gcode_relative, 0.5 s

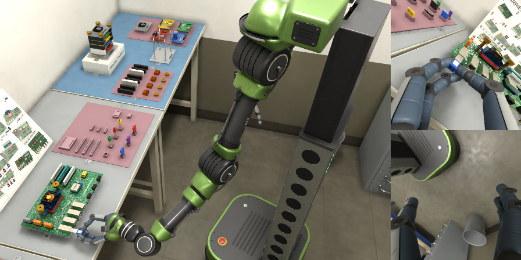R 292 -377 680, -26 18 -95, 83 -46 -31, 126, tips 0 -75 146, 12 74 147, -12 74 147. L 431 688 894, 81 53 -26, 58 -66 48, 0, tips 0 7 143, 12 -14 147, -12 5 141. Base. Camera -212 1034 2000, 37 -61 -70, -84 -54 2

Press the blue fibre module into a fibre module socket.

T1 G91 G1 X-0.8 Y-0.5 Z0.1
T2 G91 G1 X21.7 Y6.0 Z1.9
T2 M100 (thumb) 0.0 -3.2 -5.9
T2 M100 (index) 0.0 -5.4 6.8
M100 (base) -0.5 -0.1 0.0
